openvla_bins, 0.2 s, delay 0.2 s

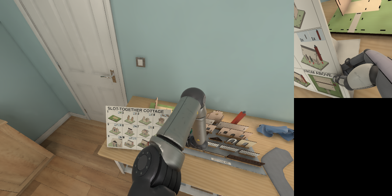R 132 281 648, -90 40 15, 8 -19 98, 0, tips 13 34 104, 20 44 106, 4 44 104, -9 35 49. Base. Head -75 40. Camera 713, 0 -76 -64

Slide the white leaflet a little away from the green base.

129 130 125 128 129 129 0 128 128 128 128 128 128 128 128 128 128 128 128 128 128 128 128 128
